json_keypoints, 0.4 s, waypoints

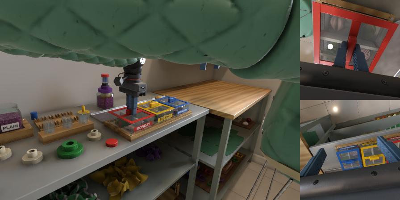R 411 -60 1109, 0 0 -100, 0 100 0, 110. L 608 165 915, 0 1 -100, 100 0 0, 15. Base. Camera 112 603 1164, 65 -71 -29, -72 -69 6
{"right": {"points": [411.0, -59.5, 1229.1, 410.7, -124.8, 1109.3, 410.7, 5.2, 1109.0]}, "left": {"points": [608.7, 164.5, 1034.8, 625.7, 165.4, 914.7, 590.7, 165.3, 914.8]}, "base": [0.0, 0.0, 0.000]}

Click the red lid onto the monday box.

{"right": {"points": [410.4, -59.4, 1229.0, 410.2, -124.7, 1109.2, 410.2, 5.3, 1108.9]}, "left": {"points": [609.1, 164.4, 1035.2, 633.4, 165.2, 915.1, 583.4, 165.1, 915.3]}}
